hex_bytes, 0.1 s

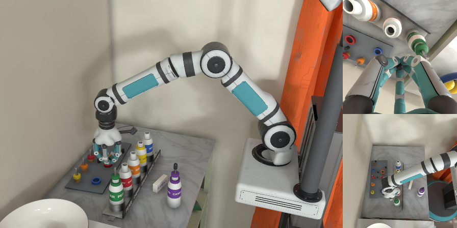R -213 794 1121, 0 100 0, -65 0 -76, 9, tips 0 -12 146, 12 -3 147, 8 9 146, -7 10 146, -12 -4 147. Base. Camera 995, 2 46 89, 100 -4 0

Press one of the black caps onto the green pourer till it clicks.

8C583A76D800800800FFF800800800800800800800800800800800800800800800800800800
